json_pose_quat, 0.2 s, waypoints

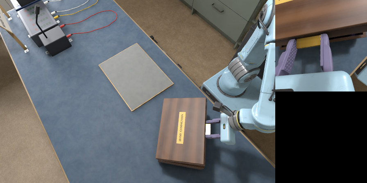R 454 127 158, 49 -48 -73, -70 -71 0, 44. Camera 760 185 890, -20 -41 -89, -83 56 -7
{"arm": {"position": [0.454, 0.127, 0.158], "rotation": [0.139, 0.860, -0.353, 0.341], "gripper": 0.044}}

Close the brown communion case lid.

{"arm": {"position": [0.445, 0.135, 0.132], "rotation": [0.138, 0.861, -0.353, 0.338], "gripper": 0.038}}
